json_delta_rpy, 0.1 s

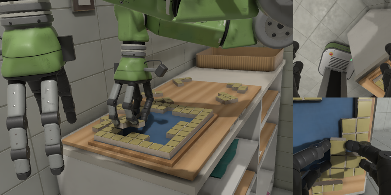R 513 -156 71, 8 17 -98, 38 90 19, 20, tips 19 -23 146, 18 12 143, -18 36 147, -18 -26 146. L 555 132 168, 0 0 -100, 30 -95 0, 126, tips 18 74 147, 18 -74 147, -18 -74 147, -18 74 147. Base. Camera 356 451 330, 18 -93 -31, -98 -16 -8

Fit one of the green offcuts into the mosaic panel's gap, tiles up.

{"right": {"position": {"x": -1.0, "y": -1.1, "z": -2.0}, "rotation": {"roll": 0.0, "pitch": -0.9, "yaw": 2.0}, "grip": 0.04}}
